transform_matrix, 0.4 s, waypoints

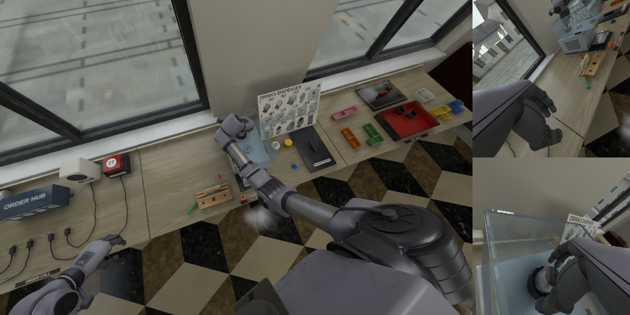R 576 -324 207, -1 1 -100, 38 -93 -1, 66, tips 15 6 124, 24 88 125, 5 87 125, -11 40 66, -27 38 59. L 389 389 249, 0 0 -100, -71 71 0, 31, tips 15 -24 124, 22 -69 126, 5 -69 125, -13 -70 122, -33 -70 110. Base. Camera 208 -33 942, 32 -22 -92, -57 -82 0
right matrix: 0.926 0.376 -0.008 0.576 0.376 -0.926 0.008 -0.324 -0.004 -0.011 -1.000 0.207; gripper: 0.066; thumb: 0.015 0.006 0.124; index: 0.024 0.088 0.125; middle: 0.005 0.087 0.125; ring: -0.011 0.040 0.066; little: -0.027 0.038 0.059
left matrix: -0.707 -0.707 0.001 0.389 -0.707 0.707 0.001 0.389 -0.001 0.000 -1.000 0.249; gripper: 0.031; thumb: 0.015 -0.024 0.124; index: 0.022 -0.069 0.126; middle: 0.005 -0.069 0.125; ring: -0.013 -0.070 0.122; little: -0.033 -0.070 0.110
base: 0.000 0.000 0.000

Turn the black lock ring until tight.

right matrix: 0.333 0.943 -0.006 0.577 0.943 -0.333 0.003 -0.325 0.001 -0.007 -1.000 0.206; gripper: 0.067; index: 0.025 0.087 0.125; little: -0.027 0.037 0.058
left matrix: -0.707 -0.707 0.002 0.390 -0.707 0.707 0.001 0.390 -0.002 0.000 -1.000 0.248; gripper: 0.030
